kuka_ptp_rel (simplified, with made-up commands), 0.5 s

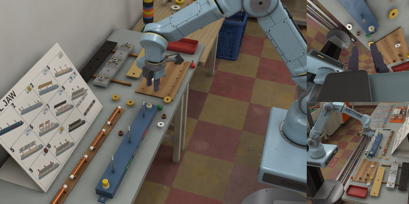R joints -7 31 9 93 -23 66 -61, 579 117 164, 0 0 -100, 87 -50 0, 27. Torso joints 505. Base. Camera 238 1097 1003, 25 -71 -66, -94 -33 0

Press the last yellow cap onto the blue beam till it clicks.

PTP_REL {A1 9.38, A2 0.54, A3 -5.35, A4 3.49, A5 4.85, A6 -5.34, A7 4.97}
